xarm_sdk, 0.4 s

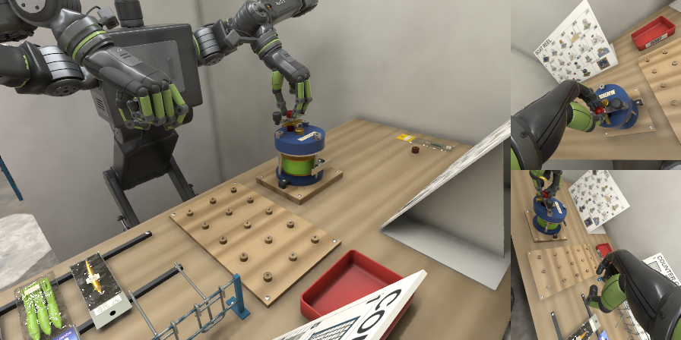R 464 -171 233, -1 0 -100, 77 64 0, 13, tips 18 27 106, 18 67 108, 6 43 74, -10 40 66, -22 39 60. L 457 158 180, 0 1 -100, -96 -26 -1, 11, tips 18 -34 124, 24 -61 125, 6 -59 124, -9 -40 61, -20 -40 54. Base. Camera 919 -343 408, -67 55 -49, 66 75 -7
right.set_servo_cartesian([463.8, -171.0, 233.2, -179.9, -0.4, 129.6])
right.set_gripper_position(119)
right.move_thumb(17.7, 26.8, 106.4)
right.move_index(17.5, 67.2, 108.1)
right.move_middle(6.4, 43.4, 74.0)
right.move_ring(-10.0, 40.3, 66.1)
right.move_little(-21.6, 38.7, 59.7)
left.set_servo_cartesian([456.7, 158.5, 180.2, -179.7, 0.4, -74.7])
left.set_gripper_position(94)
left.move_thumb(18.1, -34.2, 124.2)
left.move_index(24.2, -61.0, 125.4)
left.move_middle(6.2, -58.7, 124.5)
left.move_ring(-9.5, -40.5, 60.6)
left.move_little(-20.4, -39.7, 54.4)
base.move(0.0, 0.0, 0.0)

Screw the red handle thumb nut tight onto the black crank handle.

right.set_servo_cartesian([464.4, -170.4, 233.2, -179.9, -0.4, 129.6])
right.set_gripper_position(120)
right.move_thumb(17.6, 26.1, 106.5)
right.move_index(17.2, 67.7, 108.0)
right.move_middle(6.4, 43.7, 73.6)
right.move_ring(-10.0, 40.2, 65.8)
right.move_little(-21.2, 38.8, 59.0)
left.set_servo_cartesian([458.6, 158.4, 179.8, -179.8, 0.1, -100.7])
left.set_gripper_position(0)
left.move_thumb(15.7, -56.6, 115.8)
left.move_index(22.2, -49.4, 121.4)
left.move_middle(6.1, -52.3, 121.4)
left.move_ring(-10.0, -41.5, 56.9)
left.move_little(-20.5, -39.7, 52.4)
